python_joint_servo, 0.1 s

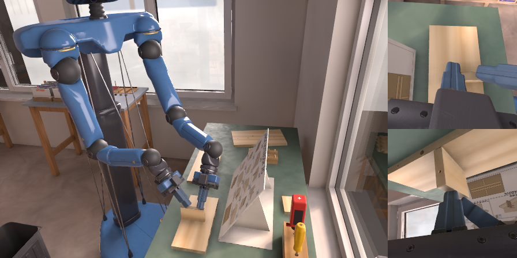R joints -13 6 98 -2 -59 3, 612 -101 894, 70 12 -70, -17 98 -1, 0. L joints -15 34 56 38 -67 -63, 660 -75 894, 25 -65 -71, -94 -34 -1, 0. Torso joints 695. Base. Camera 1255 -658 1648, -64 62 -46, 71 70 -6
right.servo_j([-0.223, 0.112, 1.710, -0.043, -1.036, 0.052])
right.gripper.move(0.000)
left.servo_j([-0.267, 0.600, 0.984, 0.664, -1.161, -1.093])
left.gripper.move(0.000)
torso.move(0.695)
base.move(0.000, 0.000, 0.000)

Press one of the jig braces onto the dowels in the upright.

right.servo_j([-0.215, 0.136, 1.647, -0.025, -1.057, 0.042])
left.servo_j([-0.272, 0.634, 0.878, 0.650, -1.133, -1.110])
torso.move(0.692)
